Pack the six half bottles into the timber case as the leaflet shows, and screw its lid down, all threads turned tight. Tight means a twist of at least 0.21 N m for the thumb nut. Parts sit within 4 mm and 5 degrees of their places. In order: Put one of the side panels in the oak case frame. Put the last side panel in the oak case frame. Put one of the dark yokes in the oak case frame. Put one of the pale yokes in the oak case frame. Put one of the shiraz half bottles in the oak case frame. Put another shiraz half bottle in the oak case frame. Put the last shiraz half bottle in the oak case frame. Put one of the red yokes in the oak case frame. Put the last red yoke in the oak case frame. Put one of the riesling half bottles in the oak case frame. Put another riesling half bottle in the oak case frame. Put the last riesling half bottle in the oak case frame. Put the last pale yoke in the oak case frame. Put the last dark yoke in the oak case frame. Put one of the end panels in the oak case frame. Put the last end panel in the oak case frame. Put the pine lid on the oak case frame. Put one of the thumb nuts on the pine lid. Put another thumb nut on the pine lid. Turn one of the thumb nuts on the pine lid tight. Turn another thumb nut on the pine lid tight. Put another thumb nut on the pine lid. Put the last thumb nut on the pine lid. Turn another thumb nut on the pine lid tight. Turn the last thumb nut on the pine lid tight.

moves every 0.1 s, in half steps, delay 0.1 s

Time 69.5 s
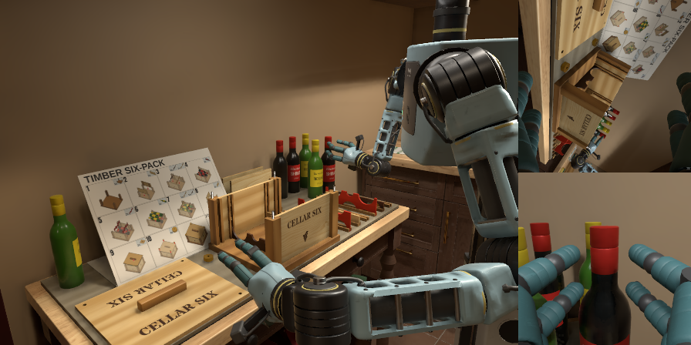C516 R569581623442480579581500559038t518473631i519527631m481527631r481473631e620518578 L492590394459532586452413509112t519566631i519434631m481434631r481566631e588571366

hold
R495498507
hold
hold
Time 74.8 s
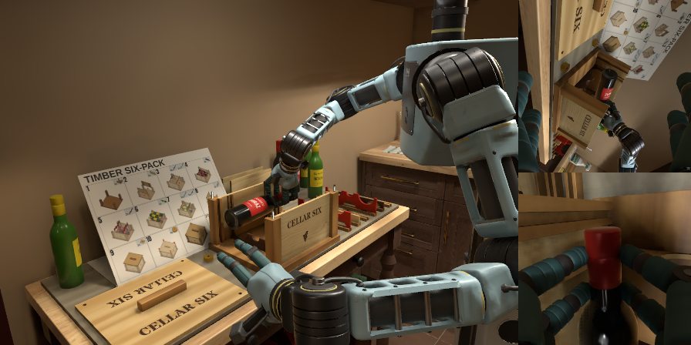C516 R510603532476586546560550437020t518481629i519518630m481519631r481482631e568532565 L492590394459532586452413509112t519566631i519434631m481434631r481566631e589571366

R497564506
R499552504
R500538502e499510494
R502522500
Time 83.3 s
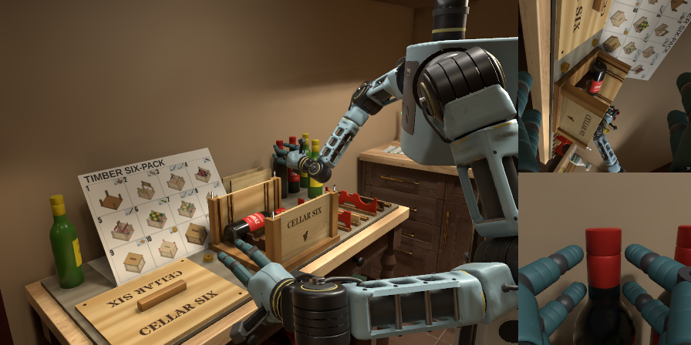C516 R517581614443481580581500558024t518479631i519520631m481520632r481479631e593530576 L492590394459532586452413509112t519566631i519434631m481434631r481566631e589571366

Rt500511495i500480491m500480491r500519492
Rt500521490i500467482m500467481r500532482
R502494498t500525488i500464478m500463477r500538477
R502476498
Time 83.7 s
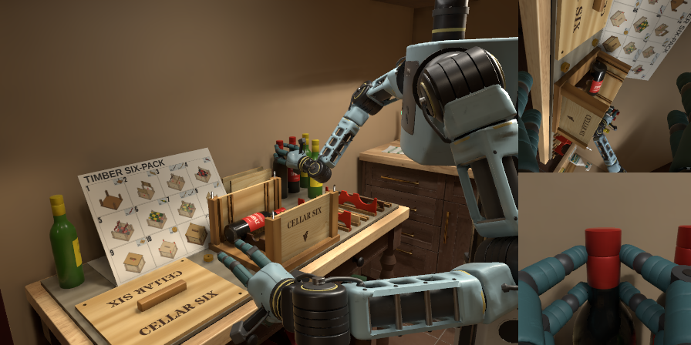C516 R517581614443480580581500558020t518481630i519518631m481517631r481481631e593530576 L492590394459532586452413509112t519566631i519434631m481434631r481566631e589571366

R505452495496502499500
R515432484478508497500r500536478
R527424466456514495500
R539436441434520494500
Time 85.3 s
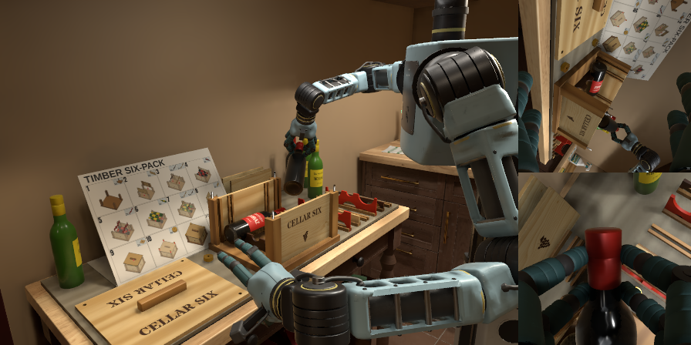C516 R530570555496589545597514479020t518482629i519518630m481518631r481482630e591513578 L492590394459532586452413509112t519566631i519434631m481434631r481566631e589571366

R491492327439558475500
R491494327443562473500
R491498333450564470500e406520456
R493520357453562465500e425530459
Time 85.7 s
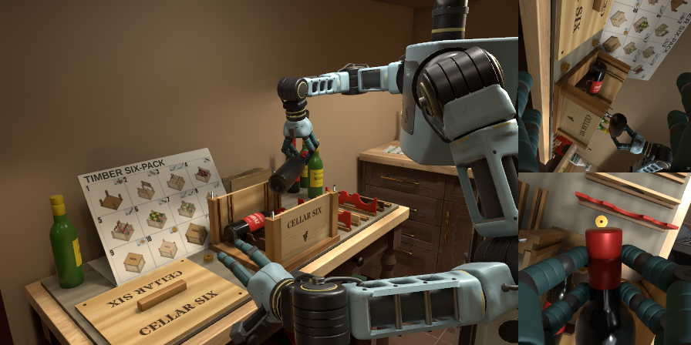C516 R529570532516597519588495453020t518482629i519518630m481518631r481482631e578515574 L492590394459532586452413509112t519566631i519434631m481434631r481566631e589571366

R496548390455554463500e450542466
R500574431457538463500e473550476
R501590466461522466500t500522490e489554482
R502586488466510473500e490550482
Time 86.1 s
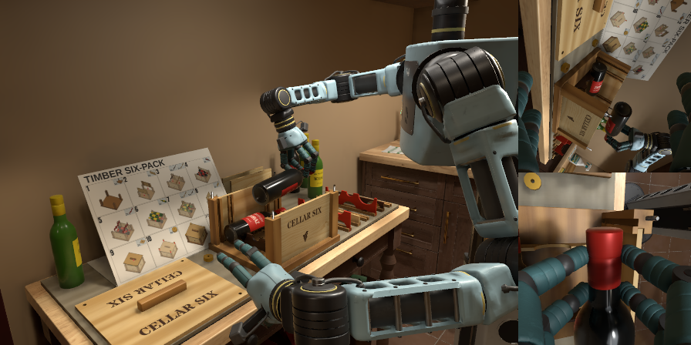C516 R529577515538592492569466436020t518482629i519518630m481518631r481481631e568520568 L492591393459532586452413509112t519566631i519434631m481434631r481566631e589571366

R501574496473504480500e494542485
R502548498481502489500e497524491
Rr500537476e501514496
hold
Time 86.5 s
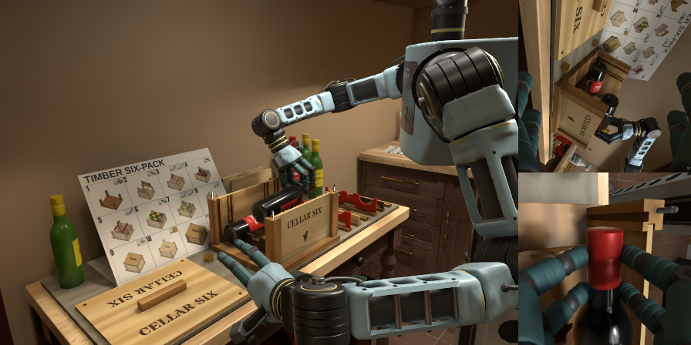C516 R529589514549585480561450439020t518482629i519518630m481517631r481481631e566527565 L492590394459532586452413509112t519566631i519434631m481434631r481566631e589571366

hold
hold
hold
R502518498495500505500
R505542497
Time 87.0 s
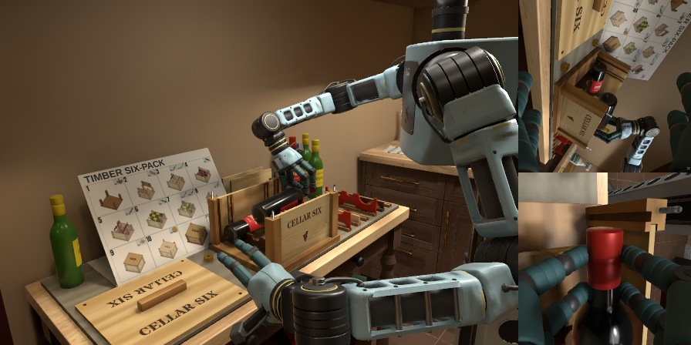C516 R529589514549585479561449439020t518482629i519518630m481517631r481481631e566528565 L492590394459532586452413509112t519566631i519434631m481434631r481566631e589570366

R507566493495498507500
R509578491493498509500
R511582492
R511580492495498509500
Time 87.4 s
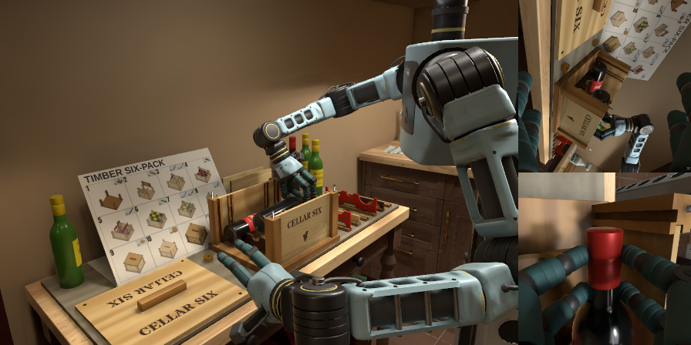C516 R530598513548585479562450440020t518482629i519518630m481517631r481481631e566531564 L492590394459532586452413509112t519566631i519434631m481434631r481566631e589570366

R511572492e501524490
R509564493
R507550495
R505538497
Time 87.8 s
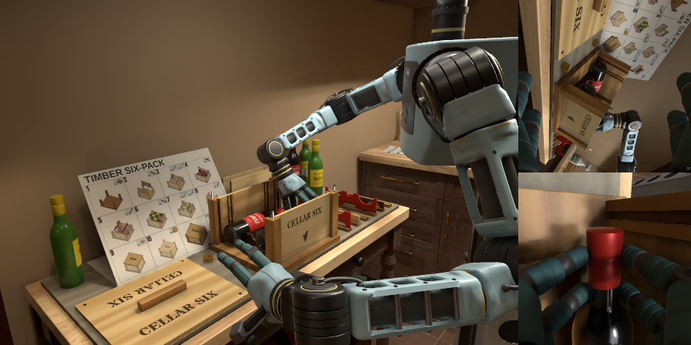C516 R531610511547586478564450441020t518482629i519518630m481517631r481481631e566536561 L492590394459532586452413509112t519566631i519434631m481434631r481566631e589570366

R504522499
hold
R502502500
Rt500521491r500538476
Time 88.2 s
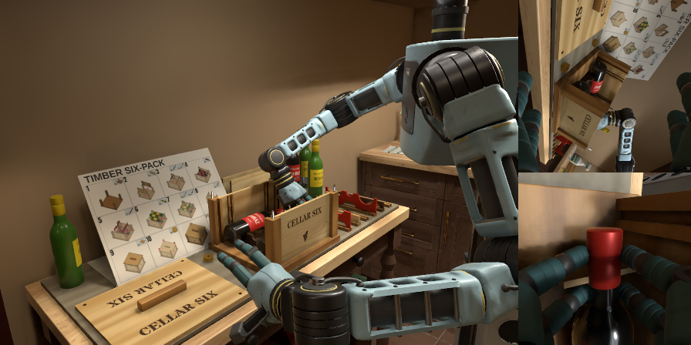C516 R532616511546586478564450441020t518482629i519518630m481517631r481481631e566538560 L492590394459532586452413509112t519566631i519434631m481434631r481566631e589570366

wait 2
R502502500t500511497i500480492m500479491r500521491
R502500500t499500500i500499500m500499500r500499500
Rt500498500i500502500m500502500r500498500
Rt500497500i500503500m500503500r500497500
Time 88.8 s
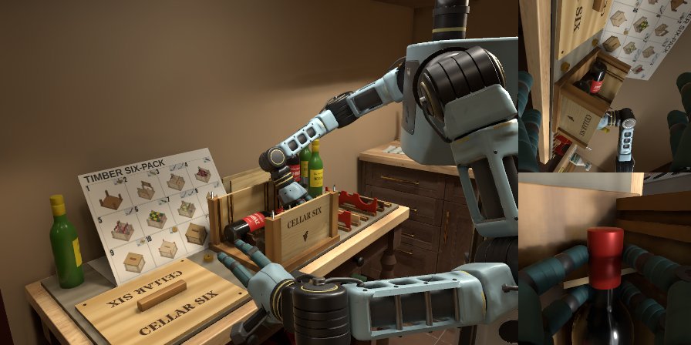C516 R532616511546586477564451441023t518481630i519520631m481519632r481479631e566538560 L492590393459532586452413509112t519566631i519434631m481434631r481566631e589570366

R502500500
hold
R502498500t500501500
R500494502
R491476507
R480450511t500499500m500504499r500499500
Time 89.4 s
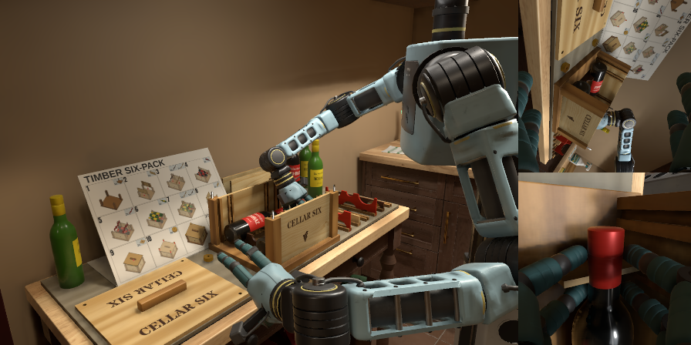C516 R531616511545586477565451442027t518479630i519523631m481521632r481477631e567538561 L492590393459532586452413509112t519566631i519434631m481434631r481566631e589570366

R476414513i500501500
R478382513t500498501m500503500r500499500
R487362508t500498501i500502500m500501500r500499500e500444524
R493358503t500498501e501444522
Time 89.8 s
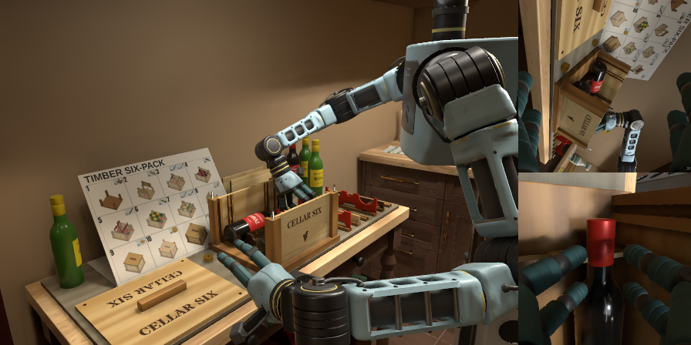C516 R528603513545586477565451442029t518478630i519523631m481525631r481476631e566532563 L492590394459532586452413509112t519566631i519434631m481434631r481566631e589570366

R500376502e501450518
R502404500
R502438500t500499500
R502468500
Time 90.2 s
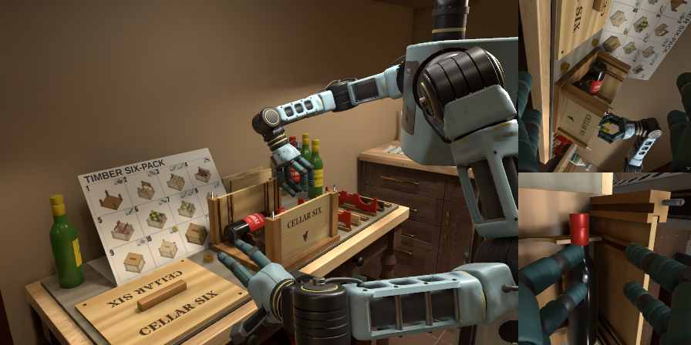C516 R527586513544587477565451442032t518476631i519524631m481525631r481476631e567526566 L492590393459532586452413509112t519566631i519434631m481434631r481566631e589571366

hold
hold
hold
hold
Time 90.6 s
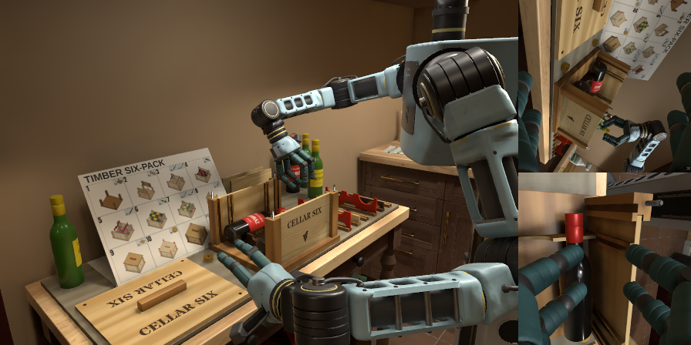C516 R527582513545586477565451442033t518476631i519525631m481525631r481476631e567525566 L492590394459532586452413509112t519566631i519434631m481434631r481566631e589571366

R511498520502490510500t500497500i500503500m500503500r500497500
R520496545507480521500
R532490584512466538500m500502500
R541486617519452549500
R545480644528442555500
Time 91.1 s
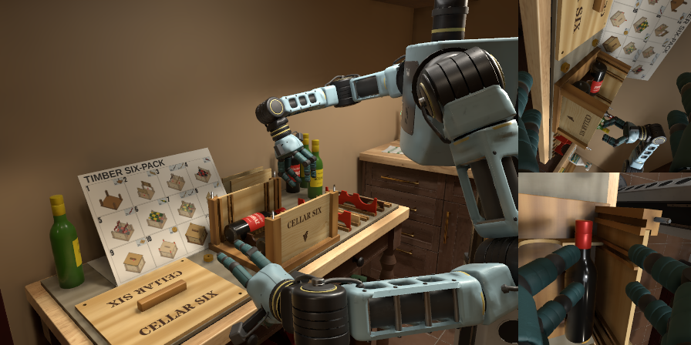C516 R528581519539591483573458446038t518473631i519527631m481527631r481473631e572523570 L492591393459532586452413509112t519566631i519434631m481434631r481566631e589571366

R545478658540438555500
R540474666555438549500
R534472667568442545500
R526468664580448536500
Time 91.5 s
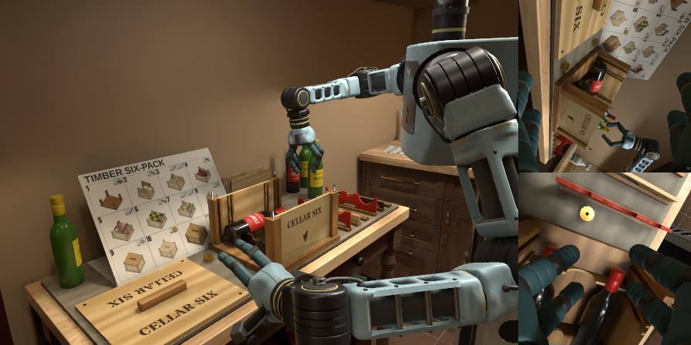C516 R534579543512599507594491468039t518473631i519527631m481527631r481473631e592517578 L492590394459532586452413509112t519566631i519434631m481434631r481566631e589571366

R519466660586456531500
R511464653593466524500
R502464648601476517500
R495466639604486509500
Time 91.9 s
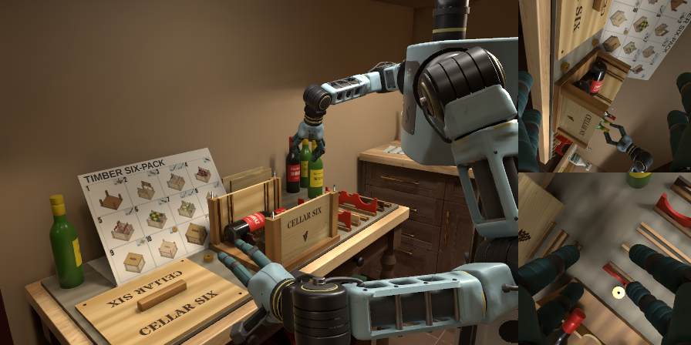C516 R537573572485584553598519498039t518473631i519527631m481527631r481473631e611514579 L492590394459532586452413509112t519566631i519434631m481434631r481566631e588571366

R488466632605496501500
R482468621604506495500e441530499
R479470612603516489500
R475474601599524484500
